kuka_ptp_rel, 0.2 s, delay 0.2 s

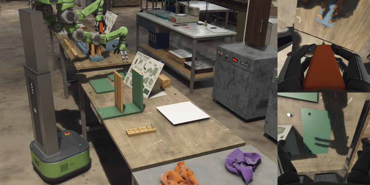R joints -3 24 36 40 146 124 62, 616 -127 176, -3 15 -99, 18 97 15, 126, tips 19 -98 129, 18 99 131, -18 99 131, -18 -99 131. L joints 0 30 68 17 115 154 -64, 622 199 378, 0 0 -100, 100 3 0, 35, tips 19 24 145, 18 -26 146, -18 -25 146, -18 26 146. Torso joints 835. Base. Camera -985 -2357 988, 58 72 -39, 78 -63 0

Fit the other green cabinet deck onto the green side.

R: PTP_REL {A1 -0.28, A2 2.16, A3 -2.02, A4 -1.33, A5 -1.21, A6 -1.72, A7 2.64}
L: GRIP(20.1)
